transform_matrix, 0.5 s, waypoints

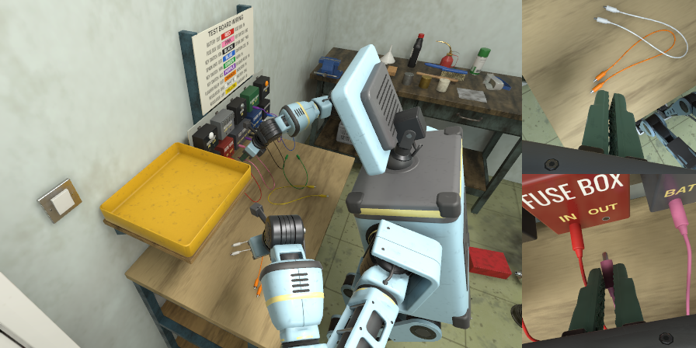R 673 -139 170, 58 1 -81, 3 -100 0, 11. L 352 299 276, 34 -28 -90, -64 -77 0, 4. Base. Camera 143 738 981, 34 -67 -66, -89 -46 1
right matrix: 0.814 0.027 0.581 0.673 0.022 -1.000 0.015 -0.139 0.581 0.001 -0.814 0.170; gripper: 0.011
left matrix: 0.688 -0.641 0.341 0.352 -0.575 -0.768 -0.282 0.299 0.442 -0.002 -0.897 0.276; gripper: 0.004
base: 0.000 0.000 0.000

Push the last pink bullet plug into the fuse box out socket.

right matrix: 0.819 0.026 0.573 0.688 0.022 -1.000 0.015 -0.145 0.573 0.000 -0.819 0.171; gripper: 0.000
left matrix: 0.688 -0.640 0.341 0.352 -0.575 -0.768 -0.282 0.299 0.442 -0.002 -0.897 0.276; gripper: 0.007
